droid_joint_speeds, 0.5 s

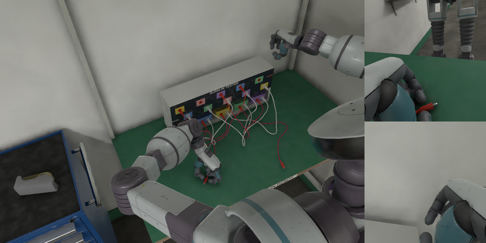R joints 69 66 -60 96 39 -44 65, 827 -457 325, 41 17 -90, 88 -33 34, 6, tips 24 39 133, 26 78 135, 9 54 93. L joints 74 26 -93 77 105 -86 -88, 544 66 1, -15 24 -96, 79 62 4, 7, tips 24 -39 133, 27 -78 135, 9 -55 93. Torso joints 554. Base. Camera -124 405 1190, 64 -25 -73, -43 -90 -8

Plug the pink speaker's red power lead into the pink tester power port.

[0.00, 0.00, 0.00, 0.00, 0.00, 0.00, 0.00, 0.94, 0.000, 0.000, 0.000, 0.000, 0.000, 0.000, 0.000, 0.000, 0.000, -0.01, -0.01, 0.00, -0.01, 0.00, 0.00, -0.01, 0.97, 0.000, -0.006, 0.000, -0.001, 0.006, 0.000, 0.000, 0.000, 0.000, 0.000, 0.000, 0.000, 0.000]
